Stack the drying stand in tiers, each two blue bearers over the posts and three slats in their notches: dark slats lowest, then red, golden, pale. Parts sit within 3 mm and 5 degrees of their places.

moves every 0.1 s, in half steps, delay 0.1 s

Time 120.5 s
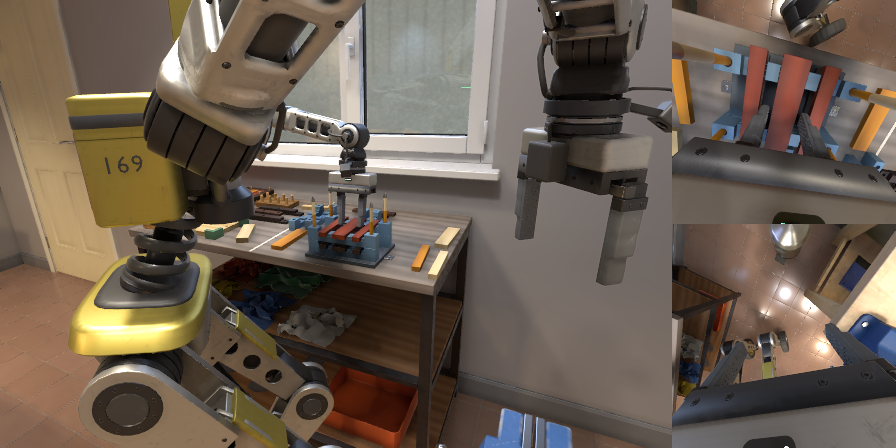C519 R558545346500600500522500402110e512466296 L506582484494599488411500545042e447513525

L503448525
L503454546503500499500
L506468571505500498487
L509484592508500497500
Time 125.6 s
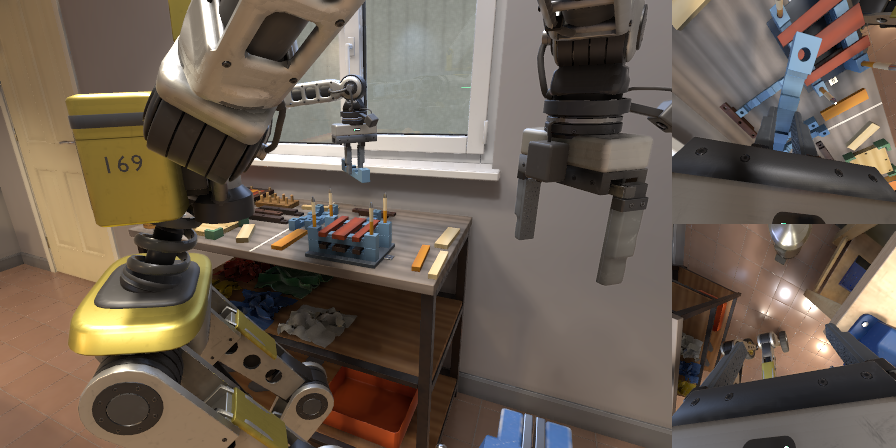C519 R558545346500600500522500402110e512466296 L510555512500600501405500470021e440507525

L502500468500464500500
L499500470500462500500
L499500470500462500500
L500498468500462500500
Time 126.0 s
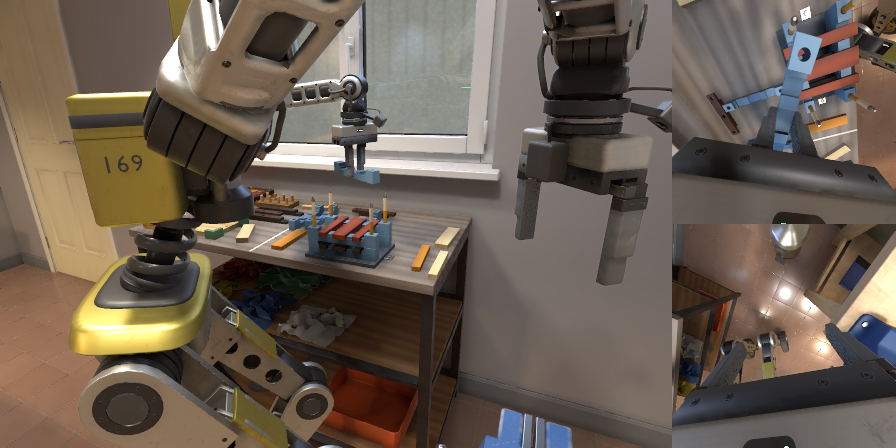C519 R558545346500600500522500402110e512466296 L510555505500600500416500445021e441507526

L500498468499462502500
L499500470500462500500
L501502470500464500500
L500502472500466500500
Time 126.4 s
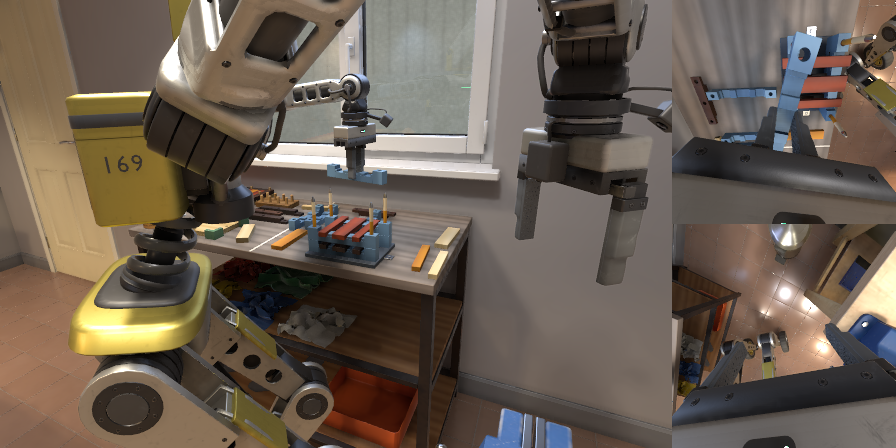C519 R558545346500600500522500402110e512466296 L510555498500600500435500424021e444508526

L501506477500472500500e510496502
L500510483500480500500
L499512491500488500500
L500514496
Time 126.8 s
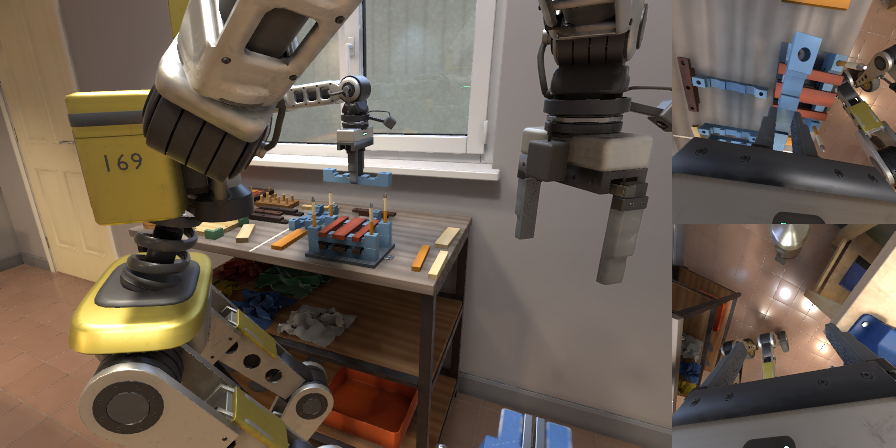C519 R558545346500600500522500402110e512465296 L510556494500600500451500413021e446507526

L501510498
hold
hold
hold
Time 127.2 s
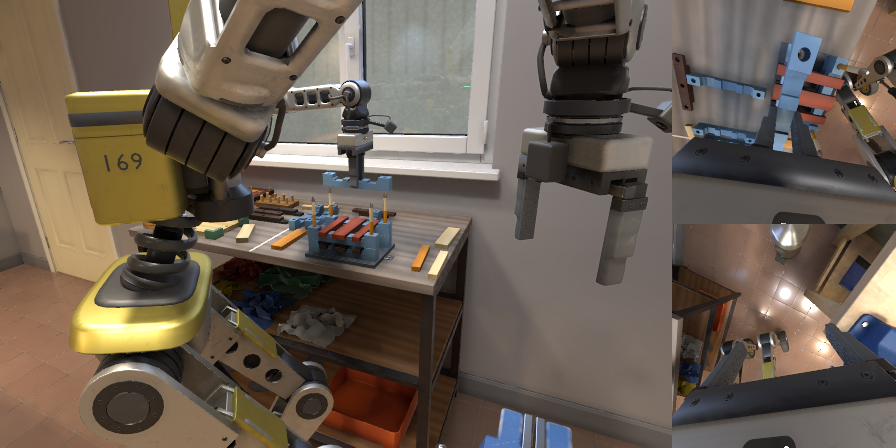C519 R558545346500600500522500402110e512466296 L510559493500600500454500411021e446508526

L500504500
L499510502
L499522502
L500532500
L500548500
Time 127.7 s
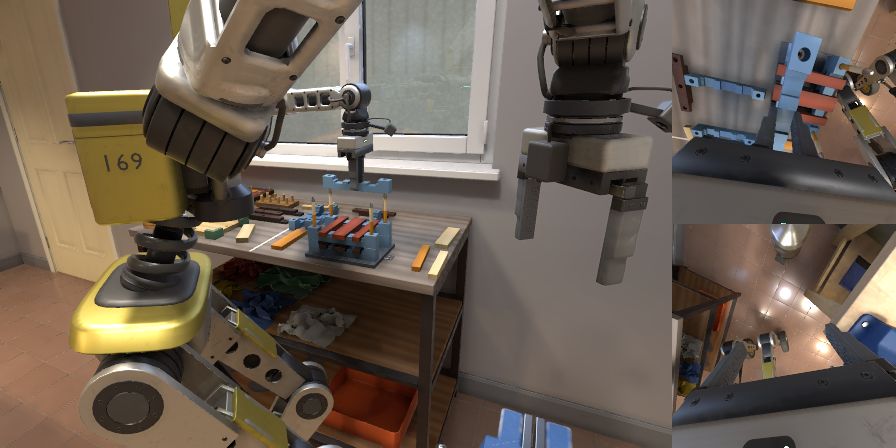C519 R558545346500600500522500402110e512466296 L510561493500600500454500411021e446508526

L500558500
L500564500
L500560500
L500544500
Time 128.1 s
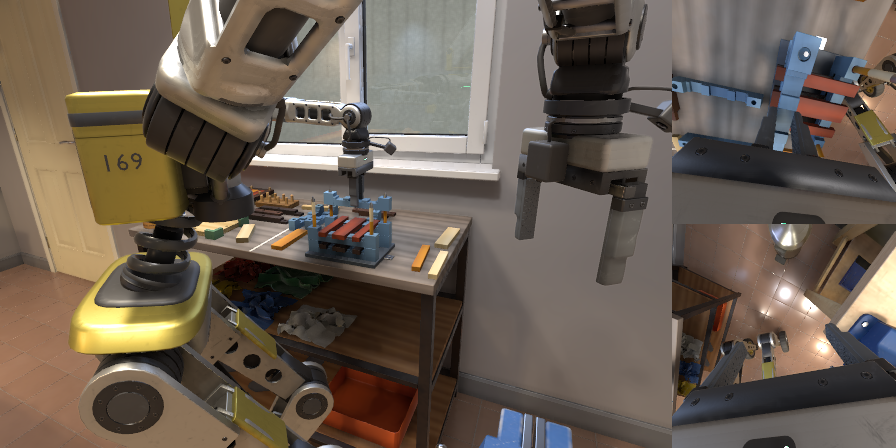C519 R558545346500600500522500402110e512466296 L510573493500600500454500411021e447511526

L500524500
L500510500
hold
hold
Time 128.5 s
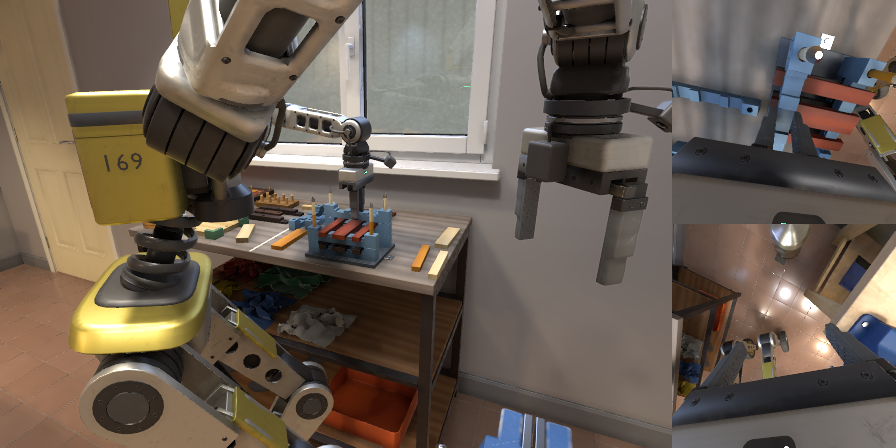C519 R558545346500600500522500402110e512466296 L510580493500600500454500411021e447512525

L500498500500500500510
hold
hold
L500490500
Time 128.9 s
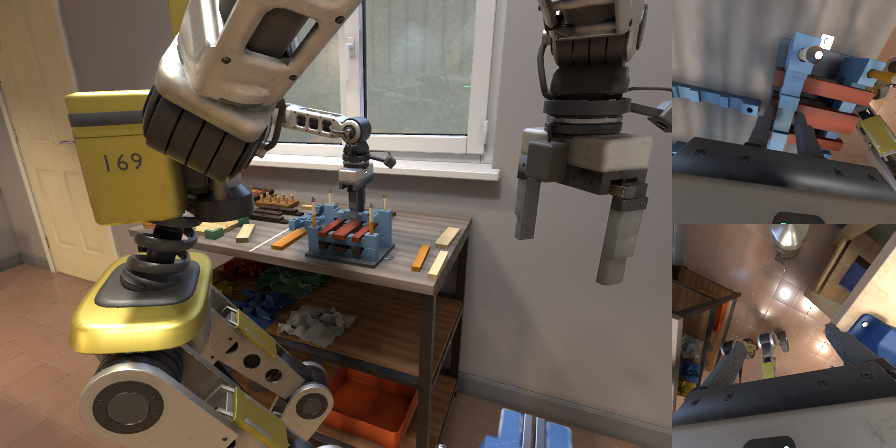C519 R558545346500600500522500402110e512466296 L510579493500600500454500411031e447512525

L500478500
L498456499
L497436501500502500500
L493426508500506500500
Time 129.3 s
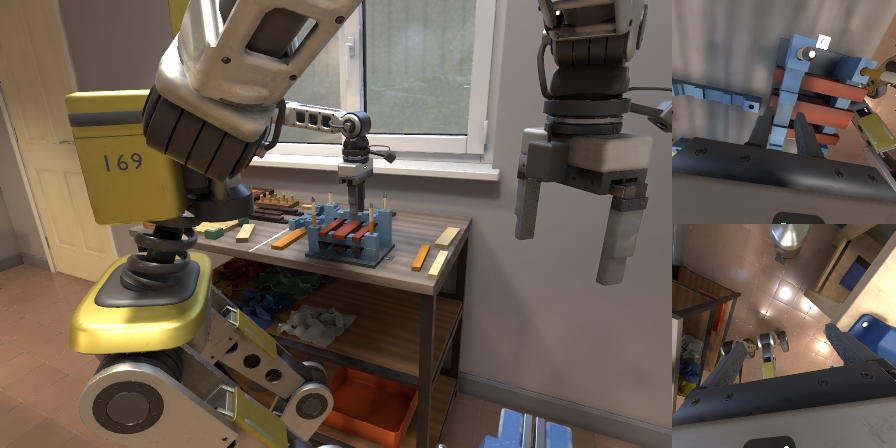C519 R558545346500600500522500402110e512466296 L510574493500600500454500411031e446511526

L487430516501514503500
L479444526502524505500
L474458533502530505500
L468470539502534505500
